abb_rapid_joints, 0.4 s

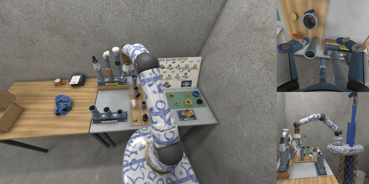R joints -4 46 2 68 -2 67 -53, 635 56 198, 0 0 -100, 51 86 0, 81, tips 0 -48 146, 42 24 146, -42 24 146. Torso joints 587. Base. Camera 13 133 796, 60 -15 -78, -24 -97 0
MoveAbsJ [-4.1,46.0,2.4,67.7,-1.8,66.6,-53.0], vmax, fine, tool0;
g_MoveTo 80.6;
Set_thumb [0.0,-48.0,146.2];
Set_index [42.0,24.4,146.1];
Set_middle [-41.9,24.1,146.3];
Set_torso [586.9];
Set_base [0.0,0.0,0.0];

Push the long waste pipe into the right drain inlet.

MoveAbsJ [0.3,57.1,2.2,48.1,-2.0,74.6,-58.0], vmax, fine, tool0;
g_MoveTo 81.0;
Set_thumb [0.0,-48.5,146.7];
Set_index [42.5,24.5,146.9];
Set_middle [-41.8,24.3,147.1];
Set_base [0.1,0.0,0.0];
